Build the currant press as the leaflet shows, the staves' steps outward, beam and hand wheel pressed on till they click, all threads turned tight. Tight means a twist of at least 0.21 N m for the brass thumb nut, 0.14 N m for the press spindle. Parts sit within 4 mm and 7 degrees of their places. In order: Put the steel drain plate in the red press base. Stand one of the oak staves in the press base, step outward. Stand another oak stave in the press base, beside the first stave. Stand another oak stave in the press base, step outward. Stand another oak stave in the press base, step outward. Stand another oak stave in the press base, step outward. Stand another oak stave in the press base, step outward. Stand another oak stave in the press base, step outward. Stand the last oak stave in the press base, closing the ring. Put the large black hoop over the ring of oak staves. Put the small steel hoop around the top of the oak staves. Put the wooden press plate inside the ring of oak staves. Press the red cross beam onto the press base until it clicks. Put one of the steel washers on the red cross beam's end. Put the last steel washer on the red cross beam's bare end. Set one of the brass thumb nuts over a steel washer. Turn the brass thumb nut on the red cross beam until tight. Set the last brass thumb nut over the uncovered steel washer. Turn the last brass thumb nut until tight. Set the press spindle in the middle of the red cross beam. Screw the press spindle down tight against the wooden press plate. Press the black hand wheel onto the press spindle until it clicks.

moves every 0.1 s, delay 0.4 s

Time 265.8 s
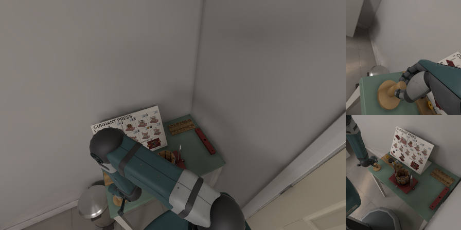C546 R425735326492600504413491549021t515529624i521565625m504566625e454597314

R501445500
R500443500t500511497m500495499
R501443501t501513496i499492497m500495498
R507444505500502500500i499491497m500494498
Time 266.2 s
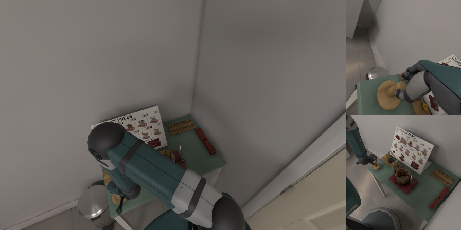C546 R425726326492600504413491549021t515529624i521565625m504566625e456590313

R514447511500504500500t501514496m501494498
R525457519500508500500
R535468526499511499500
R542479531500513499500
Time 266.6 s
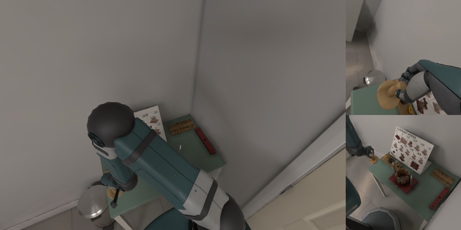C546 R425702327492600505413491549020t515530624i521564625m504565625e466568308

R545487534500514500500
R547491536500515500500
R548492537500516499500
R548492537500516499500
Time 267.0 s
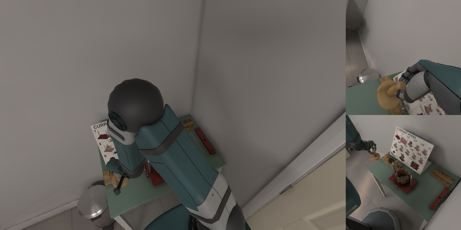C546 R437685335493600505420491559020t515529624i521564625m504565625e482551305

R548492537501516500500
R548493537501516500500
R549494537500516499500
R549500536500516499500
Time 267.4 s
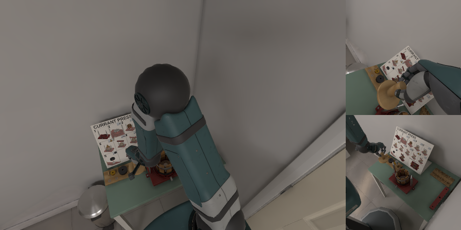C546 R455681349494600506435492575020t515529624i521564625m504565625e494546309

R546509534501514499500
R534528526501510499500
R522544517500506499500
R511547509500503500500
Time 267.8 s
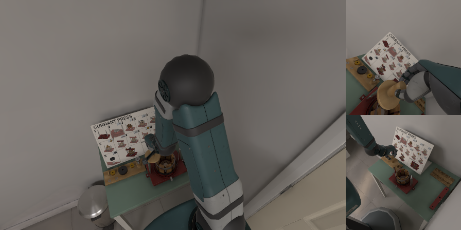C546 R474678363495600507454492588020t515529624i521564625m504565625e504544312

R505540503
R502527500
R501515500
R501507500t501509498i499494499m500495498
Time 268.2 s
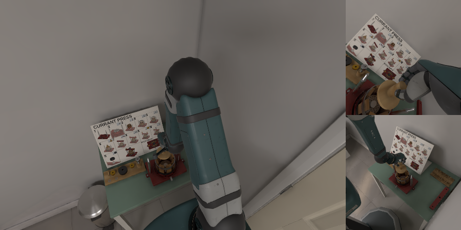C546 R486691372497600507465492593020t515529624i521564625m504565625e507552325

hold
R500500500500500500500
R500499500t501510498
hold
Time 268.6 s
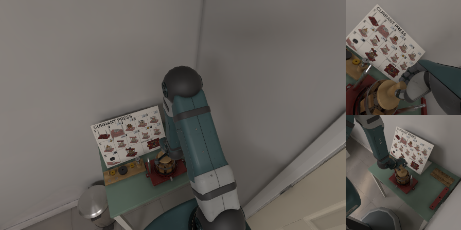C546 R487701372497600508466491594020t515529624i521564625m504565625e504563336

hold
hold
R499505499501499500500
R498510498502498500500
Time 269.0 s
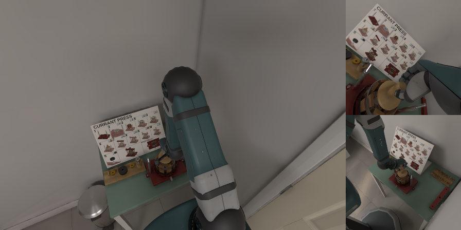C546 R487701372497600508466491594021t515529624i521564625m504565625e504563336

R498515499
R499517500
R500518500
R500519500
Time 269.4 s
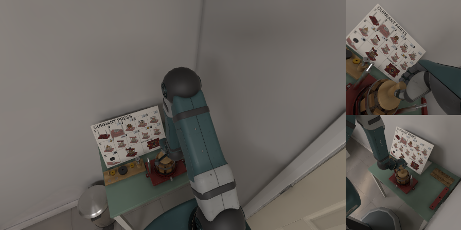C546 R486703372497600509465491593021t515529624i521564625m504565625e503564337

R500519500
R501520499
R501519500
R500519500
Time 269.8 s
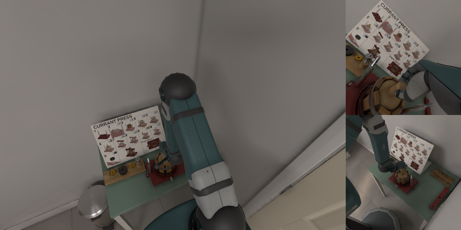C546 R486710372497599510465490593021t515529624i521564625m504565625e501571341

R500519500
R500518500
R500511500
hold
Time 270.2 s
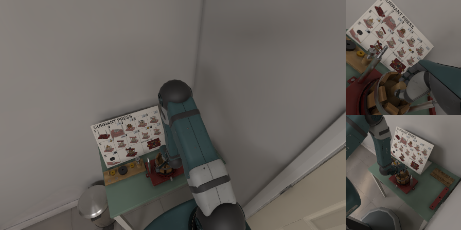C546 R486718372497599510465490593021t515529624i521564625m504565625e500579345

R500500500
hold
Rt500508498i500496499m500497499
Rt500503500i500499500m500499500
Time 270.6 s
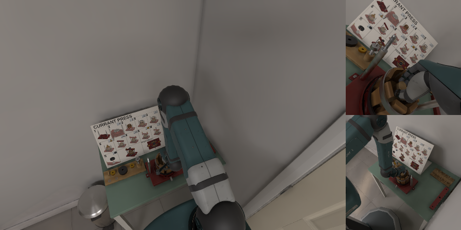C546 R486724372497599510465490593021t515529624i521564625m504565625e499587348

Rt500499500i500501500m500501500
Rt500497500i500503500m500503500
Rt500495500i500505500m500505500
Rt500494500i500506500m500506500
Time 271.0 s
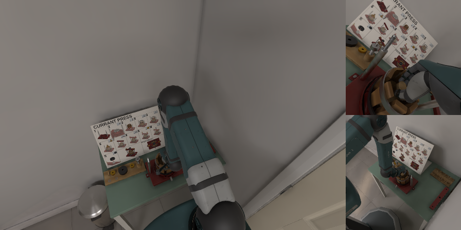C546 R486724372497599510465490593021t515529624i521564625m504565625e499587348

Rt500496500i500504500
Rm500501500
hold
hold
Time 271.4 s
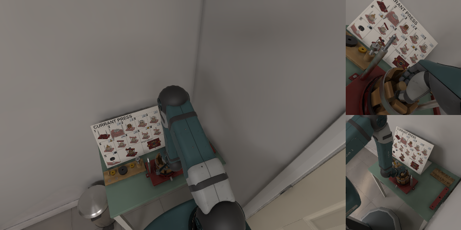C546 R486724372497599510465490593029t515525625i521568625m504569625e499587348

R501487500
R502474503
R508469515501503500500
R515474529502505500500t500495500i500505500m500506500
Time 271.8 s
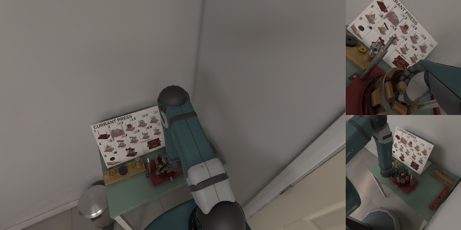C546 R486724372497599510465490593034t515523625i521571625m504571625e499587348

R521487540502506499500
R523500545502507499500i500505500
R524507547503507499500i500502500
R525509547503506499500
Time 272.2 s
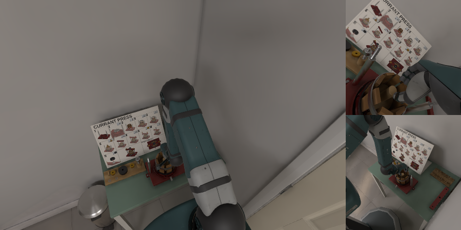C546 R488714376497599511467489594034t515522625i521571625m504571625e501578346

R526510546503505498500
R526511546504505498500
R527511545504505498500
R528512543504505498500
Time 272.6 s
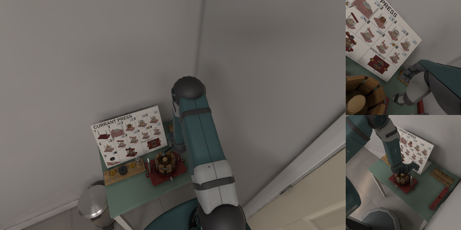C546 R497714395500599515476486596044t515517625i521577625m504577625e510578347

R530513542504505498500
R532513541504505498500
R533514539504504498500
R534514538504504497500
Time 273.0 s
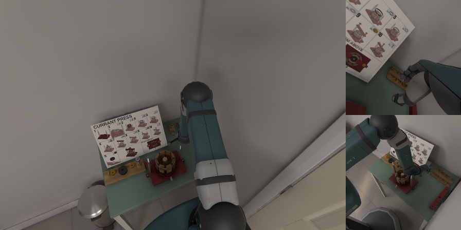C546 R508719414503598519482482597044t515517625i521577625m504577625e517586352

R536515536504504497500
R537515535504504497500
R538516533505504497500
R538516531505504497500
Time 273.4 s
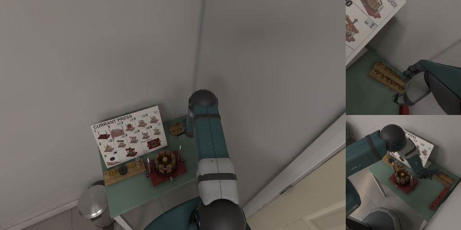C546 R521725431507597523488478597045t515517625i521577625m504577625e524597356

R533514525504503497500
R526511519503502498500
R514506510502501499500
hold
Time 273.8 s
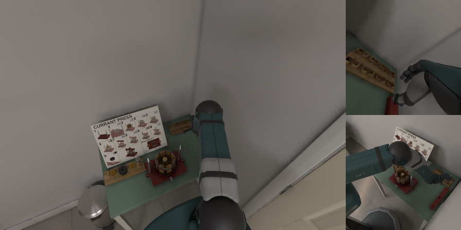C546 R537731446513595528493473596045t515517625i521577625m504577625e532611358

hold
hold
hold
hold
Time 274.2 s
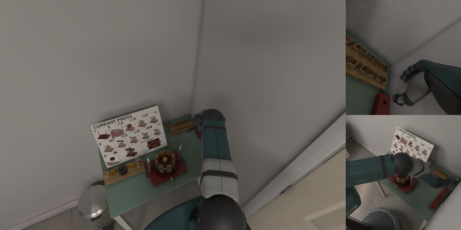C546 R546735453516594530495470595045t515517625i521577625m504577625e536622358

R500500500500500500500
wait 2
R499508500
R498516500
R498516501
R499512501
R500508500
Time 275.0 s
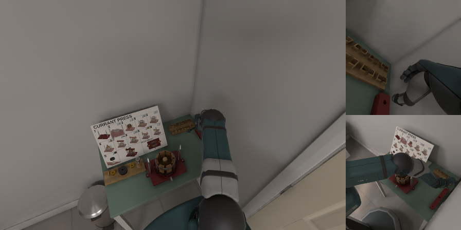C546 R546735453516594531495470595045t515517625i521577625m504577625e537622358

R500507499
R500504500
R498504499
R490504496500499501500t501499500
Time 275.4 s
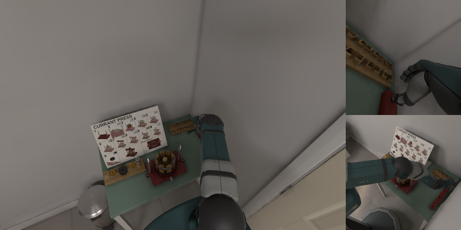C546 R545741453516594530495470595045t515517625i521577625m504577625e536629357

R481504491500499503500
R476502487499499504500t504497500
R474502486499499504500t506496500
R474502486499499504500t506495501
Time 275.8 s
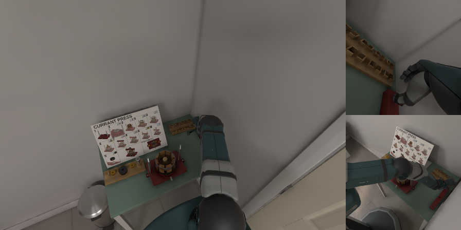C546 R545742453516594531494470595043t513518624i521577625m504577625e536630357

R474502486499499504500t506495501
R475502487499499504500t507494501
R476503488499499504500
R477503488499499504500t508494501
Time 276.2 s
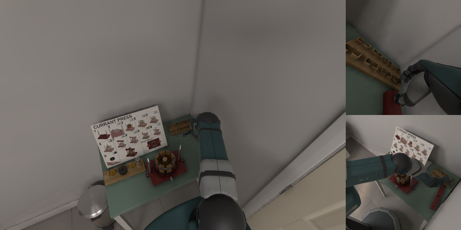C546 R535742448511595530494470595042t512520623i521577625m504577625e532626358

R477503488499499504500
R477503488499499504500t508494501
R477503487499499504500
R478503487499499503500t509495501
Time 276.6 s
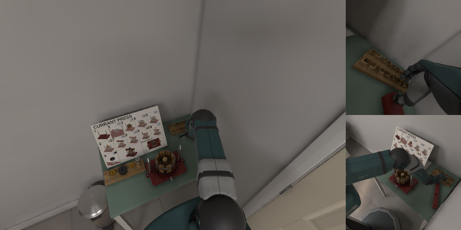C546 R525742443505595529494471596043t513518624i521577625m504577625e528623359

R480503489499499503500
R486503493t510495500
R494502496t510495500
R498496498
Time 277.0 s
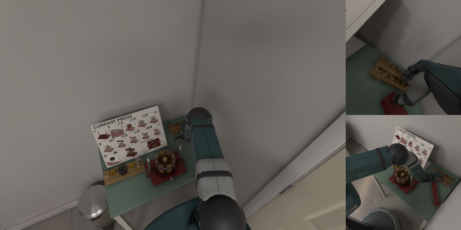C546 R516742439501596528494472596045t513517624i521577625m504577625e523620359

R502489498t508497500
R515487496501501498500t504499500
R530491491500502495500t497503500
R543495487499502494500t493504500
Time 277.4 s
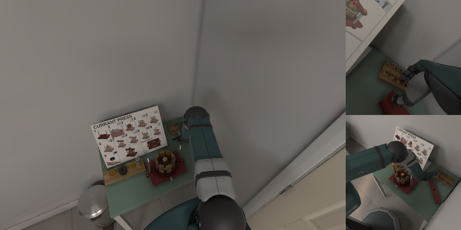C546 R512742436499596527493473596047t517515624i521577625m504577625e521619359

R549497485499503493500t493504500
R552497484499503492500
R552497484498503492500
R553497485498503492500
